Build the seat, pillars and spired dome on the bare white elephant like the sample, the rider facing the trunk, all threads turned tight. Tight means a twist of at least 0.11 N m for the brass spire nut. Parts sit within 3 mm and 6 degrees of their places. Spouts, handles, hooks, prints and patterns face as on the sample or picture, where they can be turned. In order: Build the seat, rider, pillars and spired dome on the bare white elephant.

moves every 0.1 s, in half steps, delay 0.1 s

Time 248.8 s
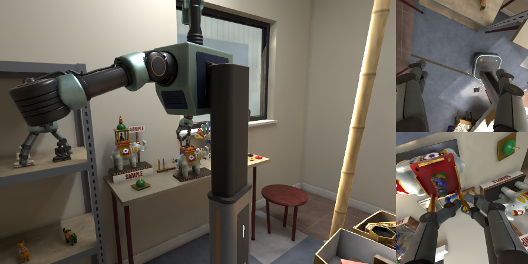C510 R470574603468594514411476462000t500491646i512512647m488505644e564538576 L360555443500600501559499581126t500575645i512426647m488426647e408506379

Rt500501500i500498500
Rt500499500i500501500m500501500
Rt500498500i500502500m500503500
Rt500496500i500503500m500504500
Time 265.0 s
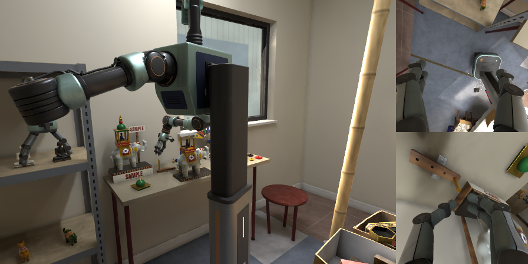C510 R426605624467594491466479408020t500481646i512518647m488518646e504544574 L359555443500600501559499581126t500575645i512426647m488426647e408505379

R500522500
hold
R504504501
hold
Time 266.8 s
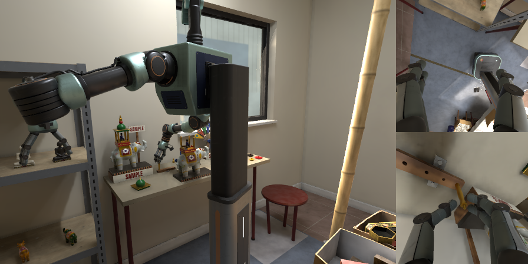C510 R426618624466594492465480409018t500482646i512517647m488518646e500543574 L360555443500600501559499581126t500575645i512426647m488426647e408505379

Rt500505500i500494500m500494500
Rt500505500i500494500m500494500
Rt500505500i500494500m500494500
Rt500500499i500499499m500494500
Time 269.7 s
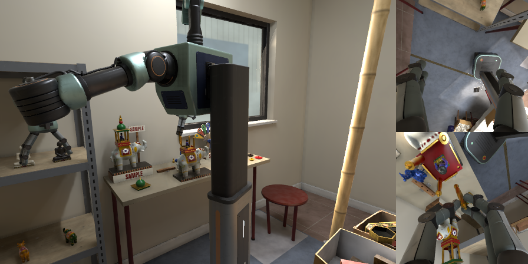C510 R468563592476595479509481402002t500489645i512511648m488505645e555536584 L360555443500600501559499581126t500575645i512426647m488426647e408505379

R526528502495460503500
R511532507495474503500
R503530503
R502520499t500504499i500492497
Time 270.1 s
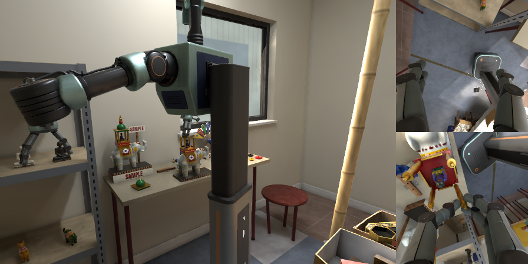C510 R476567590483593469539477411002t500489645i512511648m488505645e560532585 L360555443500600501559499581126t500575645i512426647m488426647e408506379

hold
hold
hold
hold
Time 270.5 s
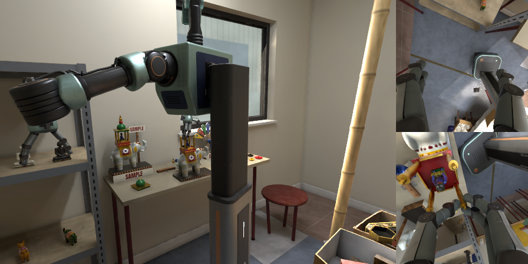C510 R476569589483593468539477411002t500489646i512510648m488505645e560533584 L360555443500600501559499581126t500575645i512426647m488426647e408505379

hold
hold
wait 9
R504504501
R506506501
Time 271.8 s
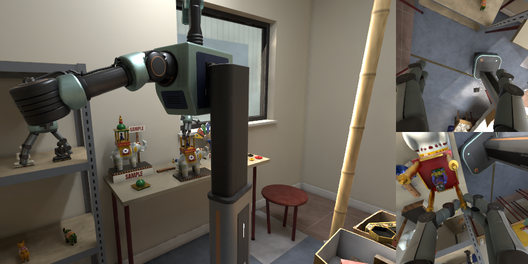C510 R476569590483593468539477411002t500489646i512510648m488505645e560533584 L360555443500600501559499581126t500575645i512426647m488426647e408505379

hold
R504506499
R502508499
R502510499
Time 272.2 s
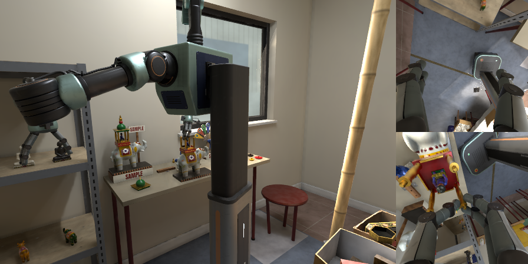C510 R476570590483593468539477411002t500489646i512510648m488505645e561533584 L360555443500600501559499581126t500575645i512426647m488426647e408505379

R500512500
R500514498
hold
R502504499502500499500
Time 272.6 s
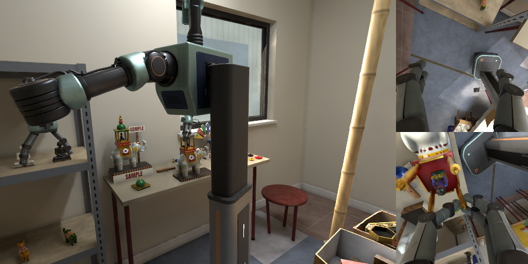C510 R476572590483593468539477411002t500489646i512510647m488505645e560535582 L360555443500600501559499581126t500575645i512426647m488426647e408505379

hold
hold
Rt500503499i500495498
Rt500501499i500498499
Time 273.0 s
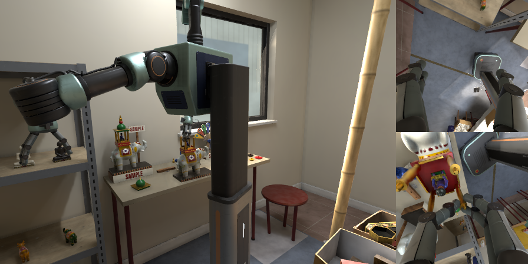C510 R476573590483594469539477411002t500489646i512510647m488505645e560535582 L360555443500600501559499581126t500575645i512426647m488426647e408505379

Rt500499500i500501500m500501500
Rt500498500i500502500m500503500
Rt500497500i500503500m500504500
Rt500496500i500504500m500505500
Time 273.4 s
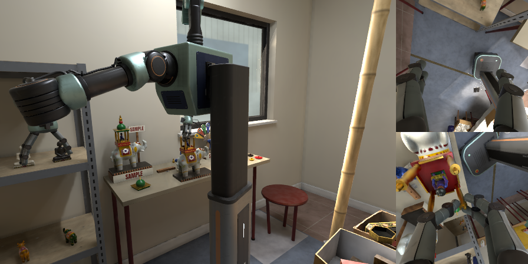C510 R476573590483594469539477411005t500487646i512512648m488507645e559536582 L360555443500600501559499581126t500575645i512426647m488426647e408505379

Rt500496500i500504499m500507501
Rm500506501
Rm500505501
hold
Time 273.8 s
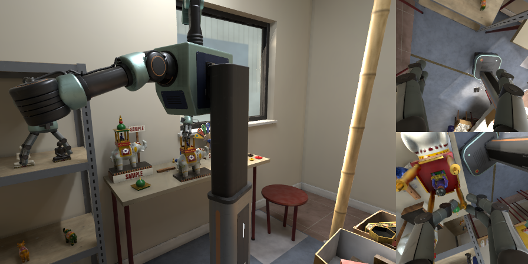C510 R476573590483594469539477411014t500483646i512516647m488513646e559535582 L360555443500600501559499581126t500575645i512426647m488426647e408505379

R502500500
R502482500
R502464499
R502460499i500499500
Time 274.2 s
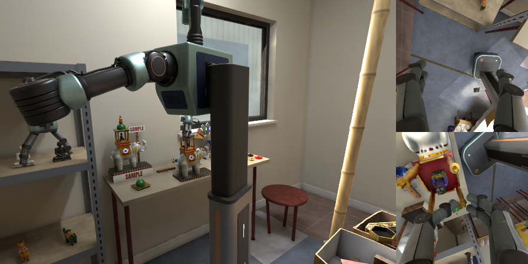C510 R476570590483594469539477411016t500483646i512517647m488515646e560535583 L360555443500600501559499581126t500575645i512426647m488426647e408505379

R502466499
R502482500
hold
hold
